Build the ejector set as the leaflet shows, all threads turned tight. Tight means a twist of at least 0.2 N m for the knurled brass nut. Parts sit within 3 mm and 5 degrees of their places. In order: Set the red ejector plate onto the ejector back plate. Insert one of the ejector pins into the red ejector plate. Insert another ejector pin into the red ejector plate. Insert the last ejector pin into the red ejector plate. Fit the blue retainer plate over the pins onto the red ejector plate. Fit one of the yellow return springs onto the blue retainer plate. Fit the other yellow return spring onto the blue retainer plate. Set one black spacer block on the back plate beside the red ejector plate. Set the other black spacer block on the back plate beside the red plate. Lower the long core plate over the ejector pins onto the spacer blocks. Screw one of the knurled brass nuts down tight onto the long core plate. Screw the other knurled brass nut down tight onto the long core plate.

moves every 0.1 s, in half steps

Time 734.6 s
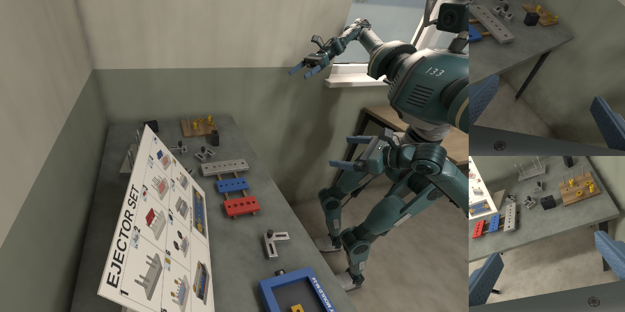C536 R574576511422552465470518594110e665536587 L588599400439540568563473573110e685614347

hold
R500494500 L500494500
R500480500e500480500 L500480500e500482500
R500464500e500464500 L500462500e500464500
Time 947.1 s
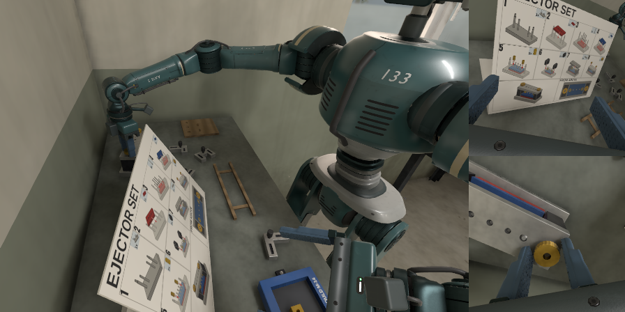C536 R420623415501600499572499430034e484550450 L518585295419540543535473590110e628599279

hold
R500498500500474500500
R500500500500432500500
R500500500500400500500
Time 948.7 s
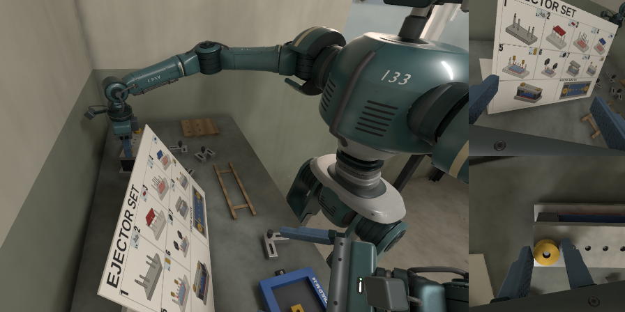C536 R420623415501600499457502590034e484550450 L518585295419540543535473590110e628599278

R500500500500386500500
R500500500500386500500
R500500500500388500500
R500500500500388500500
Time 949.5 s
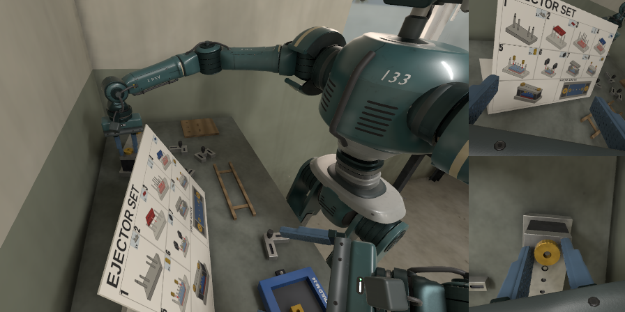C536 R420623415501600499413500450034e484550450 L518585295419540543535473590110e628599278

R500500500500388500500
R500500500500388500500
R500500500500386500500
R500500500500386500500
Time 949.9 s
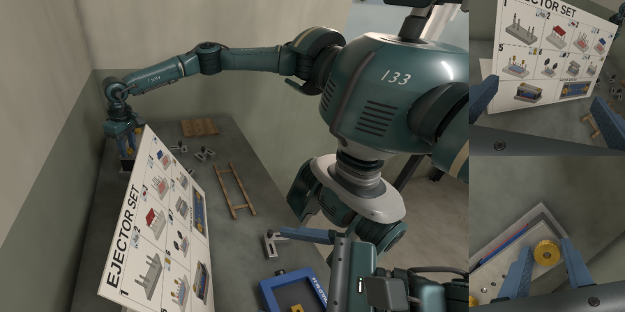C536 R420623415501600499478499403034e484551450 L518585295419540543535473590110e628599278

R500500500500388500500
R500500500500412500500
R500500500500454500500
hold
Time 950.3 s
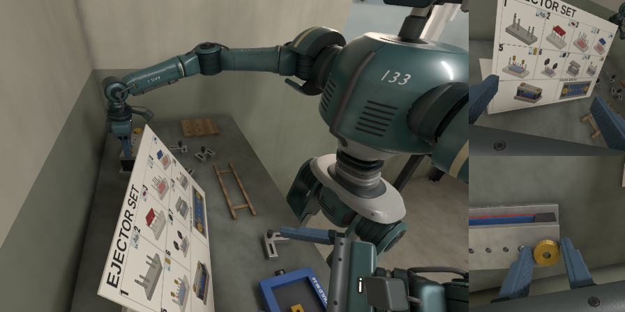C536 R420623415501600499527498404034e484551450 L518585295419540543535473590110e628599278

hold
R500500500500500500466
hold
hold
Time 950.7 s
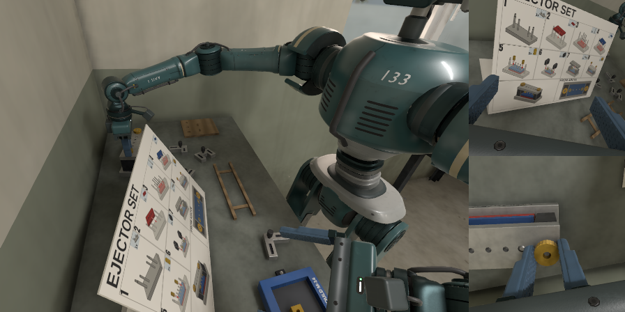C536 R420623415501600499528498404026e484551450 L518585295419540543535473590110e628599278

hold
R500500500500526500500
R500502500500570500500
R500502500500600500500
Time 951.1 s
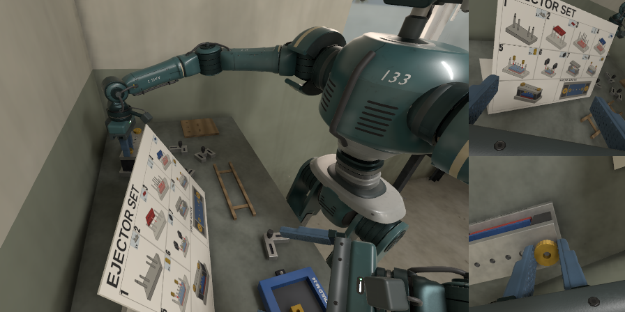C536 R420623415501600499496499400026e484551450 L518585295419540543535473590110e628599278

R500502500500610500500e502494501
R500502500500614500500
R500502500500614500500
R500502500500614500500
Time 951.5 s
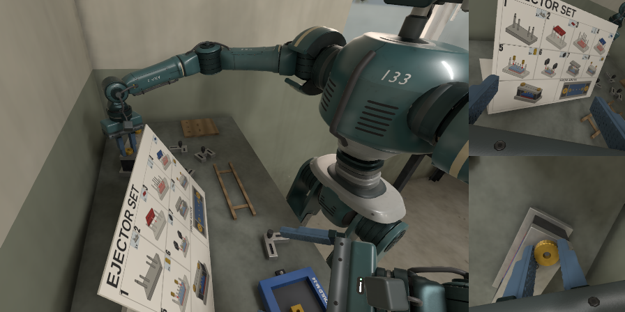C536 R420623415501600499432500427026e484551450 L518585295419540543535473590110e628599278

R500502500500614500500
R500502500500614500500
R502502501500614500500
R502502501500614500500
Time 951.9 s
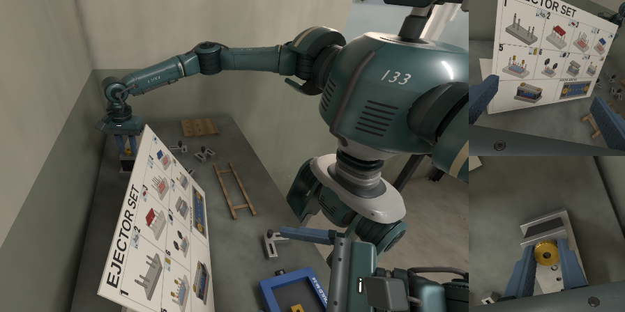C536 R420623415501600499401501511026e484551450 L518585295419540543535473590110e628599278

R502502501500614500500
R502502501500612500500e502494501
R502502501500614500500
R502502501500614500500
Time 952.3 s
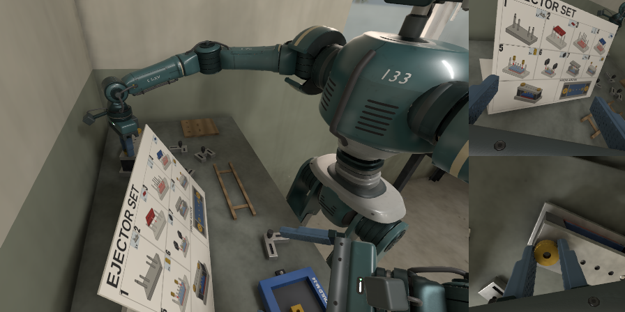C536 R420623415501600499432501574026e484550449 L518585295419540543535473590110e628599279

R502502501500614500500
R502502501500614500500
R502502501500614500500
R502502501498612499500
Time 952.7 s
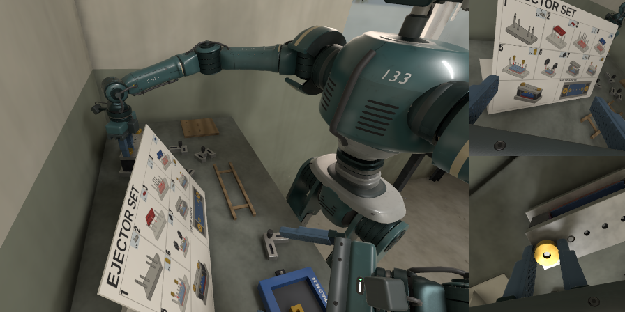C536 R420623415501600499519501598026e484550449 L518585295419540543535473590110e628599279

R502502501498612499500
R502502501500614500500
R502502501500614500500e498492499
R502502501500614500500
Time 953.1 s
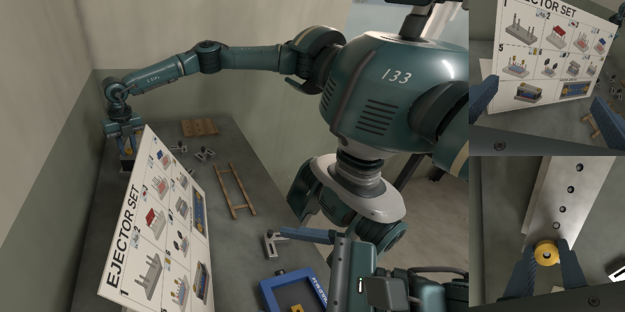C536 R420623415501600499584500554026e484550449 L518585295419540543535473590110e628599279

R502502501500614500500
R502502501500614500500
R502502501500614500500
R500502500500614500500
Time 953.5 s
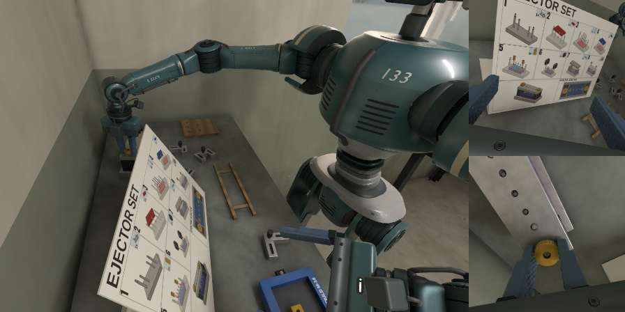C536 R420623415501600499597499474026e484549449 L518585295419540543535473590110e628599279

R500502500500614500500
R500502500500588500500
R500502500500544500500
R500502500500512500500
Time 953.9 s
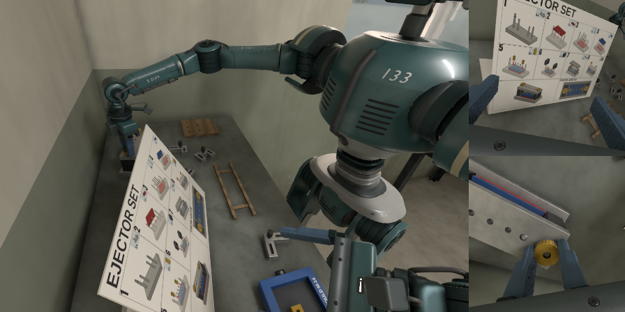C536 R420623415501600499572499431026e484549449 L518585295419540543535473590110e628599279

hold
hold
R500502500500500500510
R500502500500500500508
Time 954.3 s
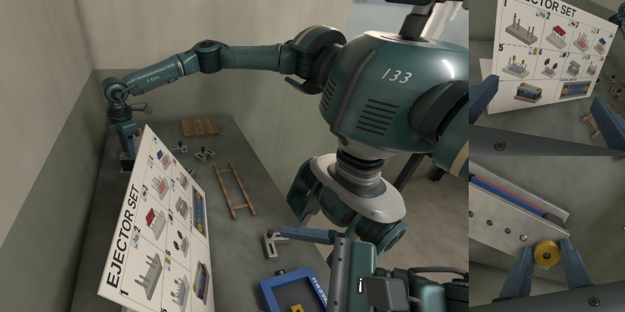C536 R420623415501600499572499430032e484549449 L518585295419540543535473590110e628599279

R500500500
hold
R500498500499474502500
R500500500499432502500
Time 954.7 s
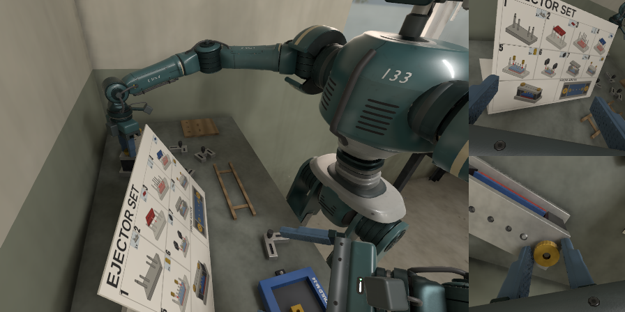C536 R420623415501600499580499440034e484549449 L518585295419540543535473590110e628599279

R500500500500400500500
R500500500500388500500
R498500499500386500500
R500500500502386501500
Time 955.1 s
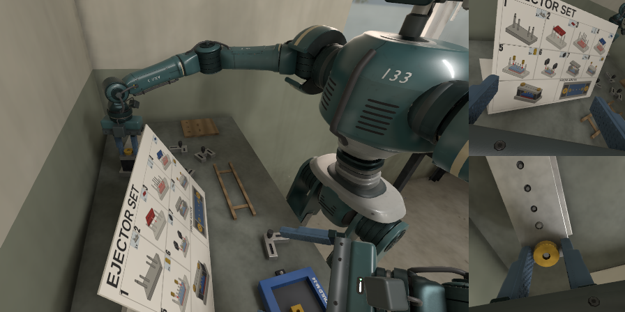C536 R420623415501600498599499516034e484550450 L518585295419540543535473590110e628599279

R500500500502386501500
R500500500500386500500
R500500500500386500500
R500500500500386500500
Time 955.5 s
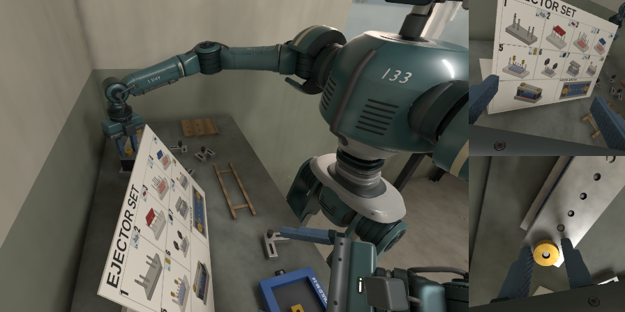C536 R420623415501600499555501584034e484550450 L518585295419540543535473590110e628599279

R500500500500386500500
R498500499500388500500e500494497
R500500500502388501500
R500498500500386500500
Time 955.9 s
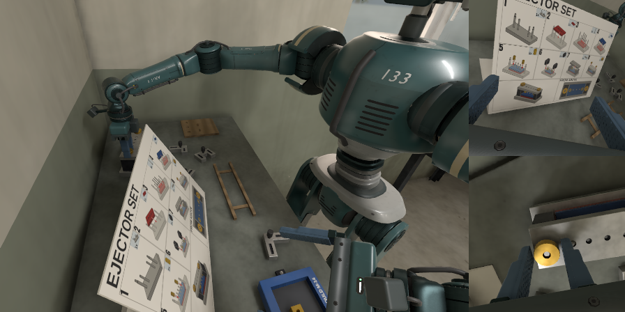C536 R420623415501600499476501597034e484550449 L518585295419540543535473590110e628599279

R500500500500386500500
R500500500500388500500
R500500500500386500500
R500500500500386500500
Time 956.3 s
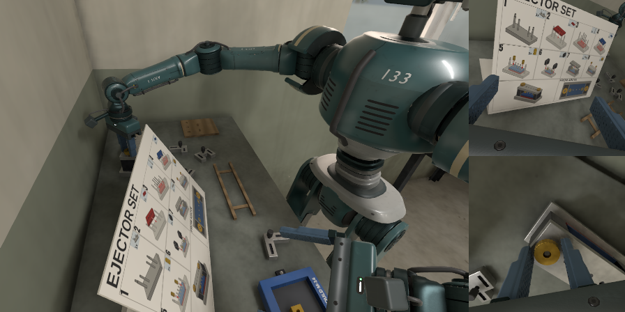C536 R420623415501600499418501557034e484550450 L518585295419540543535473590110e628599279

R500500500500386500500
R500500500500388500500
R500500500500388500500
R500502500500386500500
